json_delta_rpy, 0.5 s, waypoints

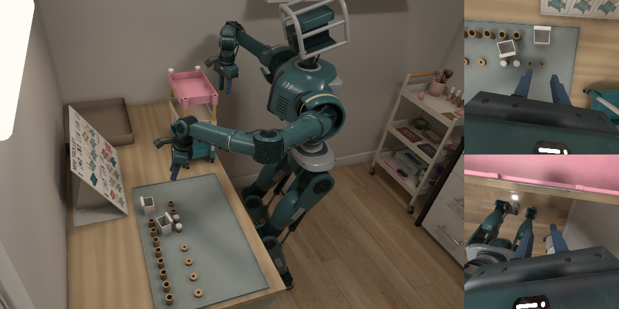R 302 -197 297, 1 0 -100, 48 -88 0, 34. L 559 196 179, 25 -2 -97, -5 -100 1, 37. Base. Camera 608 1200 1049, -20 -76 -61, -98 20 7

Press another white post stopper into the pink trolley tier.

{"right": {"position": {"x": 0.1, "y": 0.0, "z": 0.3}}, "left": {"position": {"x": 0.4, "y": 82.8, "z": -110.7}, "rotation": {"roll": 0.1, "pitch": 4.3, "yaw": 8.6}}, "base": {"forward": -0.2, "left": -0.1, "turn_left": 0.0}}
